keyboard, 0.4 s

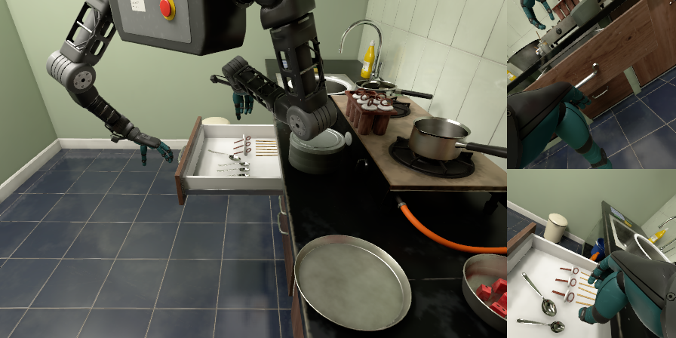R -44 450 1115, 0 100 1, 25 -1 97, 46, tips 15 17 124, 21 77 125, 4 77 126, -13 78 122. L -414 681 1123, 17 99 -1, -99 17 -1, 96, tips 15 12 123, 21 -106 124, 4 -106 125, -13 -107 122. Base. Camera 682, 1 54 84, 100 -1 0

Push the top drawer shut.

R> s1 x1 L> d19 f1 w1
